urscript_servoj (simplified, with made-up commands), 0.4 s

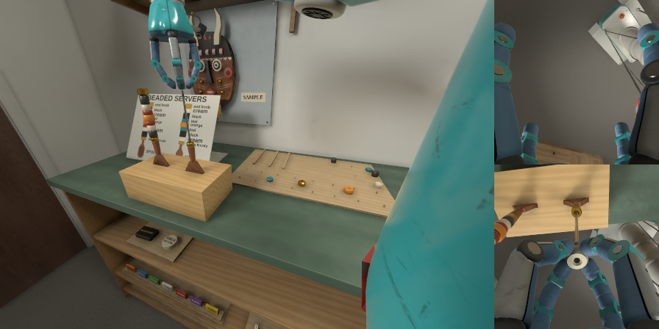R joints 88 60 -66 87 -82 100 77, 508 -273 1106, 0 -1 -100, -86 51 0, 14, tips 0 -13 123, 14 0 123, 0 15 123, -14 0 123. L joints 112 49 -67 78 -66 111 -30, 455 161 1274, 0 0 -100, 0 -100 0, 126, tips 0 73 123, 73 0 123, 0 -73 123, -73 0 123. Torso joints 478. Base. Head -49 26. Camera 137 -69 1103, 59 -68 -44, -75 -66 0
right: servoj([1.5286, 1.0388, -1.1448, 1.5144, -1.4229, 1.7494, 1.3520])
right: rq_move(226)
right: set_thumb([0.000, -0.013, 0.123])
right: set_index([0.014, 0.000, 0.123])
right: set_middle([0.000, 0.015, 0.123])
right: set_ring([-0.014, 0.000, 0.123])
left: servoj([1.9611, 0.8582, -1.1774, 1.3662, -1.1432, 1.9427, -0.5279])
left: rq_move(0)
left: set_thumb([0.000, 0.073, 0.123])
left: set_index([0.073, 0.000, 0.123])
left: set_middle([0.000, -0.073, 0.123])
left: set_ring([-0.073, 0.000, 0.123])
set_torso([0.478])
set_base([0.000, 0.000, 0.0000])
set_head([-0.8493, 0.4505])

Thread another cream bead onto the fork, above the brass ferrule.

right: servoj([1.4713, 1.0355, -1.1618, 1.5440, -1.4597, 1.6904, 1.3595])
right: rq_move(254)
right: set_thumb([0.000, -0.005, 0.119])
right: set_index([0.002, 0.000, 0.117])
right: set_middle([0.001, 0.001, 0.117])
right: set_ring([-0.004, 0.000, 0.117])
set_base([0.000, 0.000, -0.0001])
